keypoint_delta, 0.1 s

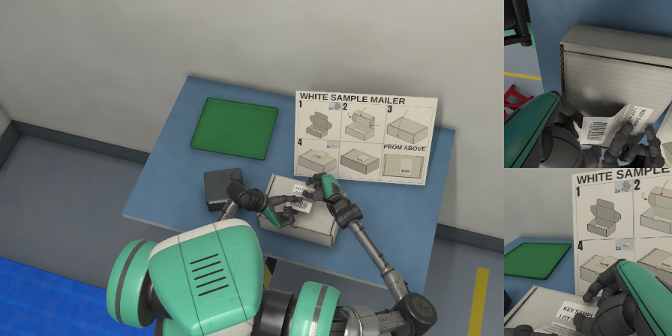R 15 1616 889, -65 70 29, 30 -12 95, 8, tips 17 31 124, 15 64 125, 7 43 74, -10 40 66, -21 39 60. L -17 1588 819, 91 26 33, 12 -91 39, 8, tips 15 -31 124, 15 -64 125, 6 -44 74, -10 -41 66, -21 -40 58. Base. Camera 1716, -8 85 51, 100 10 0

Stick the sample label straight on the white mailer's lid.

R501509500499504489504502506t483492500i499500500m500500500r500500499l500500500 L501500501499505498500497502t500500500i500502500m500500500r500500500l500501501 B500500500
